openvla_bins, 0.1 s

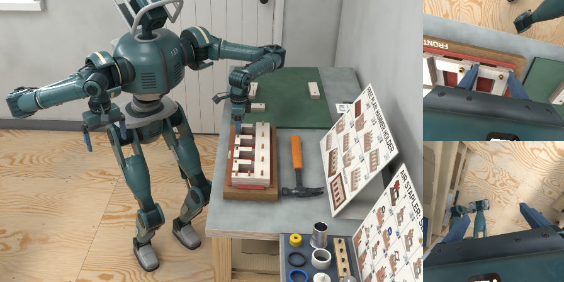R -346 1 1533, 3 82 57, -83 34 -45, 110. L 104 -50 1777, 2 82 57, 12 -57 81, 62. Base. Camera 1899, -3 -82 -56

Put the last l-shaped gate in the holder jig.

128 128 128 128 128 128 255 128 128 128 128 128 128 122 128 128 128
